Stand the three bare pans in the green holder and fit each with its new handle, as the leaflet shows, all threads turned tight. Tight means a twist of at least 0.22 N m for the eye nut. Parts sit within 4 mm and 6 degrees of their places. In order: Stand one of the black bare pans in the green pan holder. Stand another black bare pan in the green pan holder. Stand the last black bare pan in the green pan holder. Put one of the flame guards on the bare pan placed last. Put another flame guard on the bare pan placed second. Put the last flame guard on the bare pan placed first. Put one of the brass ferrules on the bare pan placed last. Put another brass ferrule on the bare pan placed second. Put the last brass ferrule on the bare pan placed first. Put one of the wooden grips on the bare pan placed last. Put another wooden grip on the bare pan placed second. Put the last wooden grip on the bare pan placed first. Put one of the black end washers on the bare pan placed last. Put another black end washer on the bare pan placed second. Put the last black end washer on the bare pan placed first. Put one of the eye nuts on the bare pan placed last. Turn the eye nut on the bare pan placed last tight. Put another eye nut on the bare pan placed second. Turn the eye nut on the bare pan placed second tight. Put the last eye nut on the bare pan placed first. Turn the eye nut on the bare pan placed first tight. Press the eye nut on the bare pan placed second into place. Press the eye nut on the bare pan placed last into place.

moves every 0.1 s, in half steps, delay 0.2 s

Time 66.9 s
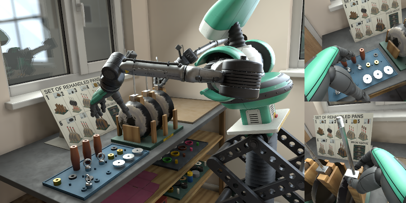C514 R504565591459572444417496556008t516530624i516561625m507545562r490543556l478542551e612515652 L465564474524591535583500445096t515512623i521394624m504394625r487393622l472396602e553532418

R503500501t501521493i504476490
Rt500507498i501492497
Rt500499500i499500500
Rt499499500i498501500
Rt499498500i499501500
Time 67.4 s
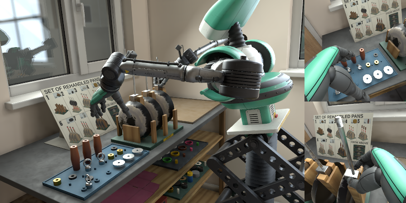C514 R504565591459572444417496556009t517530624i517562626m507545562r490543556l478542551e612515652 L465564474524591535583500445096t515512623i521394624m504394625r487393622l472396602e553532418

Rt500498500i500502500
Rt500495500i500506500m500500502r500499501l500499501
Rt499491500i500508500m500497504r500499502
Rt498491500m500499506r500498506l501498505
